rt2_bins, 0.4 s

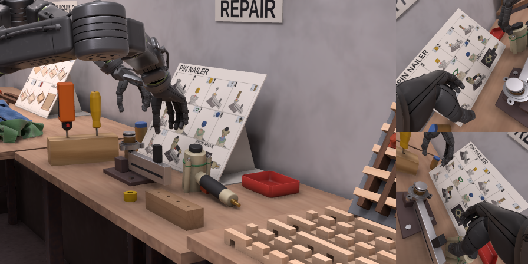R 513 -205 148, 0 1 -100, 89 46 1, 53, tips 13 7 104, 18 72 105, 4 72 105, -10 72 102, -24 74 92. L 548 28 163, 1 0 -100, -92 38 -1, 49, tips 12 -8 105, 18 -70 106, 3 -70 105, -11 -70 102, -23 -72 91. Base. Camera -239 -1509 422, 53 82 -19, 84 -54 0

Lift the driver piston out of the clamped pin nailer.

0 128 128 128 128 128 128 88 128 128 128 128 128 128 128 128 128 128 128 128 128 128 128 101 88 126 127 129 121 100 128 128 128 128 128 128 128 128 128 128 128 128 128 128 128 128 128 128
